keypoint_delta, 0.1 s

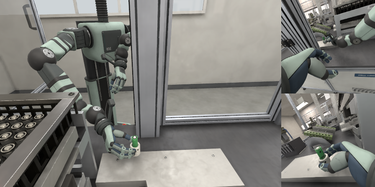R -32 366 345, 94 29 -18, -18 0 -98, 27, tips 13 18 104, 20 58 105, 5 57 105, -8 35 49. L -141 296 639, -44 84 -32, -53 4 85, 34, tips 13 -16 105, 20 -63 106, 6 -63 106, -8 -34 55. Camera 444, -1 45 89, 100 2 0

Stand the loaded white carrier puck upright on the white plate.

R510508492495501464495501495t501506499i499498500m501496499r500500500 L500500500499500500499500500t500500500i500499500m500500500r500499500
